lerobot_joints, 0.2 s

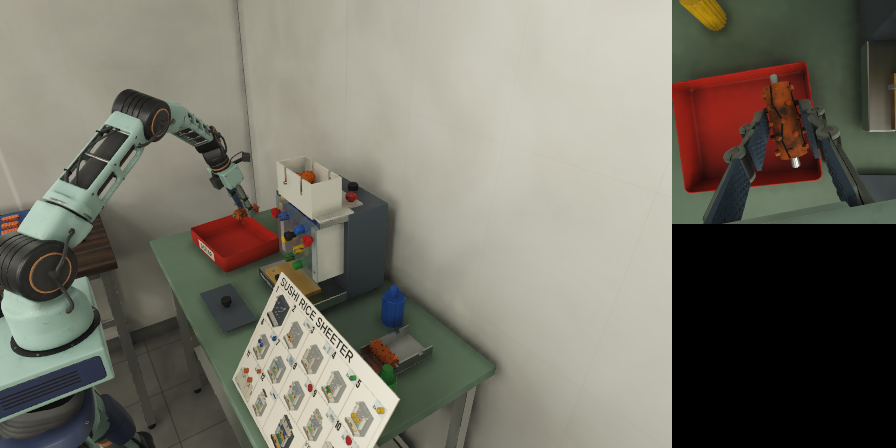R joints -31 53 20 71 -40 44 -127, 587 437 190, 37 7 -93, 22 -97 1, 38. Torso joints 435. Base. Camera 133 -830 841, 48 74 -48, 84 -54 0
{"j1.pos": -31.1, "j2.pos": 53.0, "j3.pos": 20.2, "j4.pos": 71.0, "j5.pos": -39.6, "j6.pos": 44.4, "j7.pos": -126.6, "grip.pos": 27, "t1.pos": 435.0, "forward.pos": 0.0, "left.pos": 0.0, "turn_left.pos": 0.0}

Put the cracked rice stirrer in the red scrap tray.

{"j1.pos": -32.9, "j2.pos": 58.9, "j3.pos": 18.7, "j4.pos": 67.7, "j5.pos": -41.6, "j6.pos": 40.6, "j7.pos": -125.1, "grip.pos": 21, "t1.pos": 435.0, "forward.pos": 0.0, "left.pos": 0.0, "turn_left.pos": 0.0}
